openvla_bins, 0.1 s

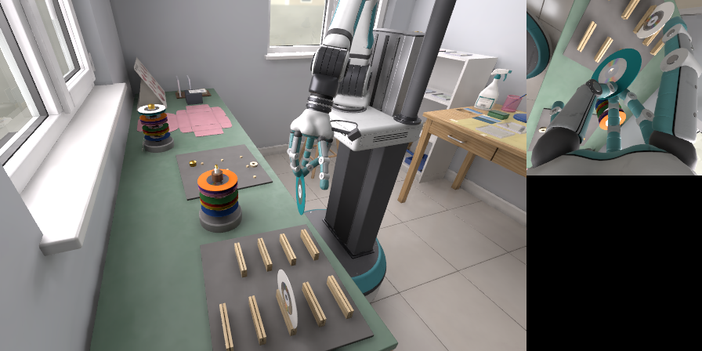R 95 -11 662, -22 94 27, -97 -19 -13, 0, tips 0 -6 145, 95 -31 142, 6 7 147, -6 6 148, -97 -32 141. Base. Camera 606, 2 -84 -54

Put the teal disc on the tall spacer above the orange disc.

120 127 130 118 139 130 0 128 128 128 128 128 128 128 128 128 128 128 128 130 129 129 128 128 128
